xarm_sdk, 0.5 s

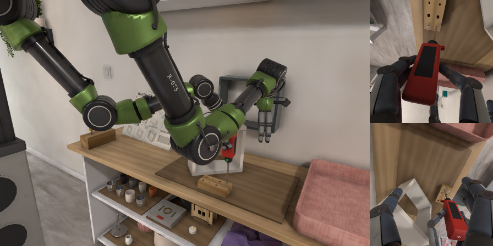R 625 -342 1027, 4 -2 -100, -92 -39 -3, 119, tips 0 -69 145, 12 67 146, -12 67 146. L 537 -257 989, -9 -47 -88, 99 0 -10, 35, tips 0 19 141, 12 -33 148, -12 -32 148. Base. Camera -209 -552 1314, 79 53 -30, 56 -83 1
right.set_servo_cartesian([625.0, -342.4, 1027.5, -178.1, -1.7, -66.9])
right.set_gripper_position(800)
right.move_thumb(0.0, -68.8, 144.9)
right.move_index(11.5, 67.0, 146.3)
right.move_middle(-11.5, 67.0, 146.2)
left.set_servo_cartesian([537.3, -257.2, 989.2, -173.4, 27.7, 93.3])
left.set_gripper_position(233)
left.move_thumb(0.0, 19.5, 141.0)
left.move_index(11.5, -32.6, 147.7)
left.move_middle(-11.5, -31.9, 147.8)
base.move(0.0, 0.0, 0.0)

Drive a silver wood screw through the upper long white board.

right.set_servo_cartesian([624.9, -342.4, 1027.5, -178.1, -1.8, -66.9])
right.set_gripper_position(799)
right.move_thumb(0.0, -68.5, 145.0)
right.move_index(11.5, 67.0, 146.2)
right.move_middle(-11.5, 67.1, 146.1)
left.set_servo_cartesian([537.0, -256.7, 985.3, -173.4, 27.6, 93.3])
left.set_gripper_position(134)
left.move_thumb(0.0, -12.1, 122.5)
left.move_index(11.5, 2.3, 135.3)
left.move_middle(-11.5, 0.8, 137.4)
base.move(0.2, 0.1, 0.0)
